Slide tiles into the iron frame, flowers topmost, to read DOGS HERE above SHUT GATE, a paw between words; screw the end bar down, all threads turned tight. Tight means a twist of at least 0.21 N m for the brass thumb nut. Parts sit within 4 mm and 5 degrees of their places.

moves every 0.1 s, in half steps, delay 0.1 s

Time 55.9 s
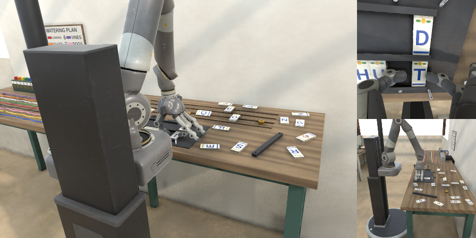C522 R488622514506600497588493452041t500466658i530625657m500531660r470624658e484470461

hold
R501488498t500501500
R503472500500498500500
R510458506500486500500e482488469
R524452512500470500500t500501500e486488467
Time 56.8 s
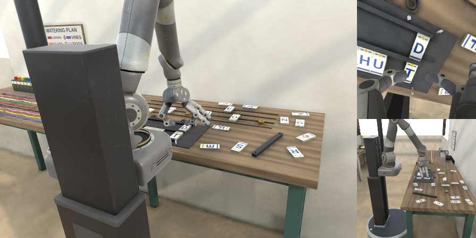C522 R497611518507600500599493491040t500467658i530625657m500531660r470624658e483468454

R568490534500414500500e568524495
R567492536500414500500e576530488
R568492534500416500500e580538487
R566494533501418498500e574540487
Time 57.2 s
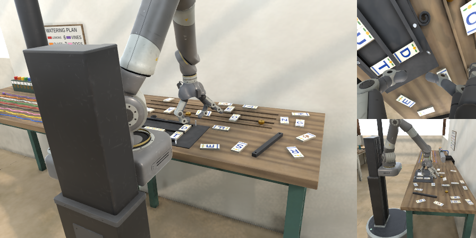C522 R512610527505600504583494555040t500467658i530625657m500531660r470624658e499473452

R564494533501420498500e572542490
R561498533501420498500e568546495
R564502533501422498500e564550499
R562504532498424499500e560552504
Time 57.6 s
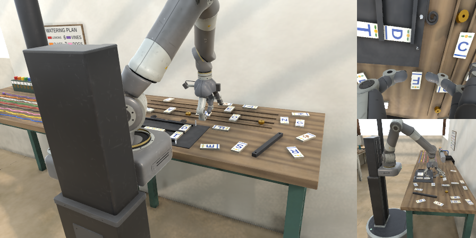C522 R527609534502600507535493594040t500467658i530625657m500531660r470624658e515483449

R559502532498424499500e556552508
R559504532501424498500
R559504532501426498500
R559504532500426500500
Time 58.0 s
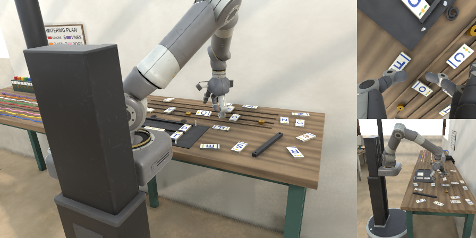C522 R540610541498600507476493597040t500467658i530625657m500531660r470624658e528495450

R558504534500426500500
R558510531501426498500e533554526
R556518530501428498500e531556529
R542520522501448498500
